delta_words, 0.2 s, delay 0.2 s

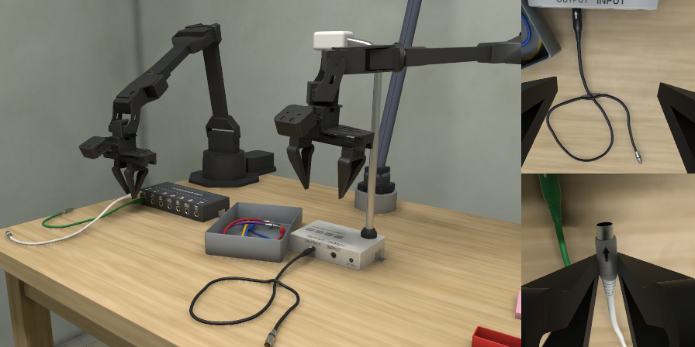R -297 325 1104, -1 100 -1, 78 0 -62, 11. L 103 222 793, -4 100 4, 76 5 -65, 66. Camera 378, 0 24 97, 100 0 0

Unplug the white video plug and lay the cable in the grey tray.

R right 34 up 70 near 23 tipaway 1 ccw 4 close 4 L right 0
